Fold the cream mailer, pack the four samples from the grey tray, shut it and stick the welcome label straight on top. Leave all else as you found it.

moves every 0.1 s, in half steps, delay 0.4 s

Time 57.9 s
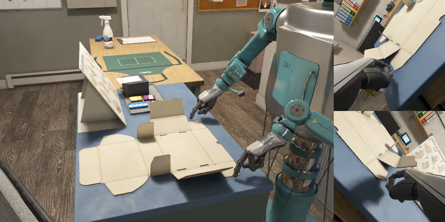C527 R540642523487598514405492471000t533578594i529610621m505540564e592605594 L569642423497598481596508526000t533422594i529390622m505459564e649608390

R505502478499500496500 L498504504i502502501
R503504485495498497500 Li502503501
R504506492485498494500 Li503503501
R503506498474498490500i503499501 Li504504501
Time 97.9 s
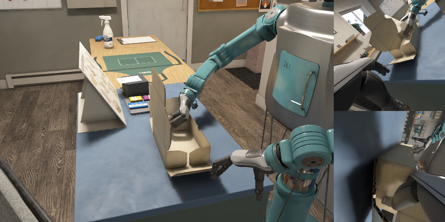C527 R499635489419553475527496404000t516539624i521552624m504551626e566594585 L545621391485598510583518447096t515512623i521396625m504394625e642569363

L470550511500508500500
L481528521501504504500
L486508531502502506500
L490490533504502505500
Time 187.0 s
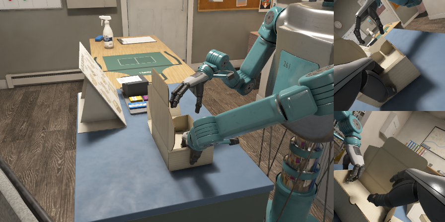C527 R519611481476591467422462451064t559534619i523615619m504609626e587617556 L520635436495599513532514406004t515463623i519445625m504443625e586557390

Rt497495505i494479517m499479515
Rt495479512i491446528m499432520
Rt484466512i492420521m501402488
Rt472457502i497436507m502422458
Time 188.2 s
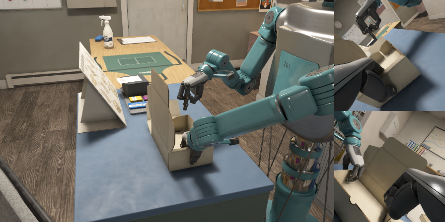C527 R518611481476591467422462451000t523546582i517552626m506543575e587617556 L520635436496599513532514406004t515463623i519445625m503444625e586557391

R532510406504532489500e460472420
R532512406504528489500e467468416
R529514411502520493500e472466426
R524516420500510497500e471464444
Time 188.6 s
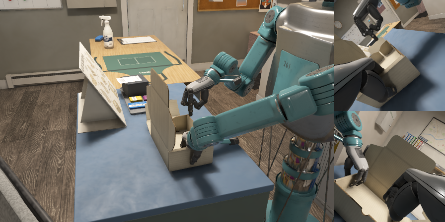C527 R523613470477594473413468463000t521545580i518548625m506543574e583615549 L520635436496599513532514406004t515463623i519445625m503444624e586557391

R516516436e470468462
R512514450e475472471
R508510465e485480481
R505504483e493490491
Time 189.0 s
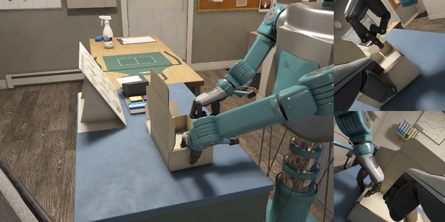C527 R529615451478595480406474478000t521544580i517547624m506543574e576609533 L520635436496599513532514406004t515463623i519445625m503444624e586557391

hold
hold
hold
R497508500500494500500
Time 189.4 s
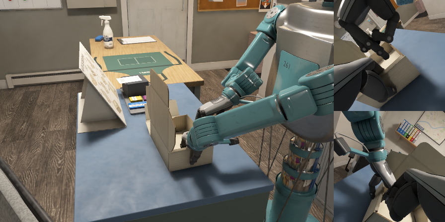C527 R531618441478595480406474479000t521544580i517547624m506543574e571603526 L520635436496599513532514406004t515463623i519445625m503444624e586557391

R496516501500490500500e486496518
R496520501500492500500e482492519 Lt503477490m501508496
R497516500e486492511
R500516500
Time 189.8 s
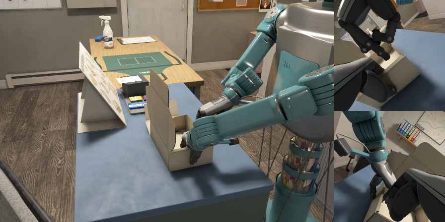C527 R531618441479595479406474477000t521544580i517547624m506543574e571603527 L520635436496599513532514406003t515463623i519445625m503444624e586557390

R500514500
R501518502502500499500
R500522503
R500526503i500502501m500501500
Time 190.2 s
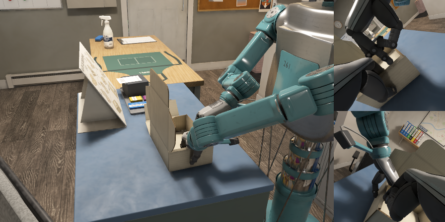C527 R530621441479595478407474474000t521544580i517547624m506543574e568602529 L520635436496599513533514406004t515463623i519445625m503444624e586557391

R501530504
hold
R500530503m500500501
hold
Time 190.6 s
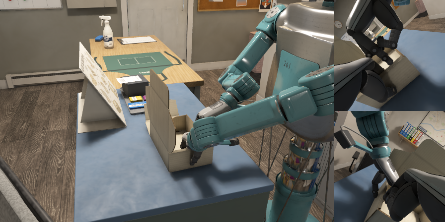C527 R530622441478595477407473474000t521544580i517547624m506543574e569602530 L520636436496599513533514406004t514463623i519445625m503444625e586557391

Ri499502501
hold
R500532503 Lt502484494i501516493m501506497
Ri499503501 Lt501488496i501513495m501504498
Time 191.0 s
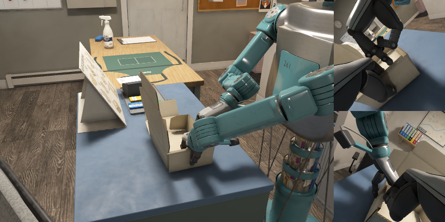C527 R530622441478595477408472474000t521544580i518547624m506544574e569603530 L520636436495599513533514406004t514463623i519445625m503444625e586557391

R498534504 Lt501491497i501510496m501503498
R498536504 Lt500493498i500508497m501502499
Lt500495498i500507497
Ri499504501 Lt500496499i500506498m500502499
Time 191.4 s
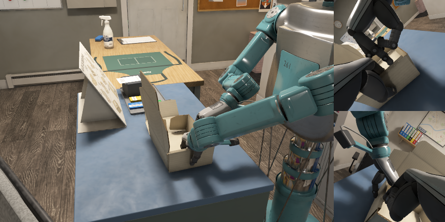C527 R530622441478595477408472474000t521544580i517547624m506544575e569603530 L520636436495599513533514406004t514463623i520445625m503444625e586557391

R500536503 Lt500497499
Lt501496499i500505498m500501499
Ri499505502 Lt501496499m500501500
hold
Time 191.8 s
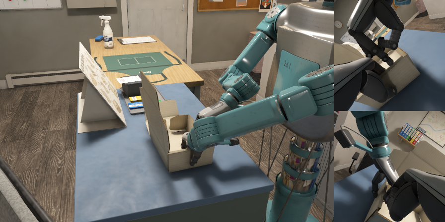C527 R530622441478595476408472474000t521544580i517547624m506544575e569603530 L520636436495599513533514407006t514464623i521444625m504443625e586557391

hold
Rm499501500 Lt501497499
Ri499502501
Li499503499
